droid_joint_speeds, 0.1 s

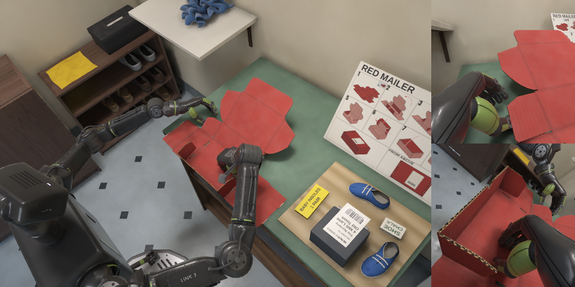R joints 75 24 -59 69 96 -84 -51, 547 -65 17, 1 0 -100, -3 100 0, 25, tips 15 27 124, 21 67 125, 4 67 125, -12 68 121, -28 71 110. L joints 56 43 -49 80 75 -31 28, 669 179 29, 29 -65 -70, -93 -3 -36, 31, tips 14 -24 124, 21 -69 125, 4 -69 125, -12 -70 122, -28 -73 109. Torso joints 240. Base. Camera 222 -609 1025, 30 54 -79, 74 -66 -17

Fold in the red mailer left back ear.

[0.00, 0.00, 0.00, 0.00, 0.00, 0.00, 0.00, 0.72, 0.000, 0.000, 0.000, 0.013, 0.008, 0.005, 0.000, 0.000, 0.000, 0.000, 0.000, 0.000, 0.000, 0.000, 0.000, -0.01, 0.16, 0.04, 0.36, -0.06, -0.23, 0.42, 0.68, 0.000, 0.000, 0.000, 0.000, 0.000, 0.000, 0.000, 0.000, 0.000, 0.000, 0.000, 0.000, 0.000, 0.000, 0.000, 0.000, 0.000, 0.000, 0.00]
